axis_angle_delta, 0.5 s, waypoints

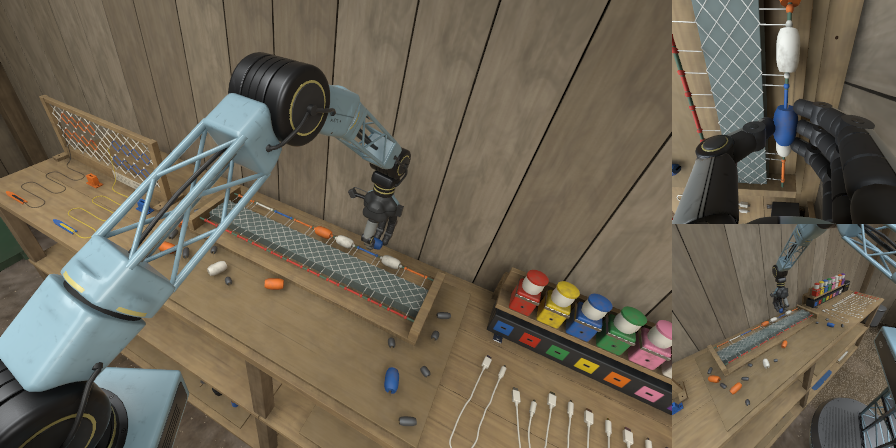R 712 -490 126, -3 1 -100, 86 -50 -3, 26, tips 0 -23 174, 30 20 176, 0 26 178, -30 21 177. Base. Camera -111 -324 878, 76 -4 -65, 1 -100 7

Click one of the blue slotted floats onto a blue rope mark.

position: 0.6 1.1 -1.7; rotation: 0.59 0.17 0.79 1.1; gripper: 1.1; thumb: 0.0 3.2 -1.7; index: 0.0 -1.6 -0.6; middle: 0.0 -2.6 -1.0; ring: 0.0 -1.8 -0.7
base: 0.0 0.0 0.0
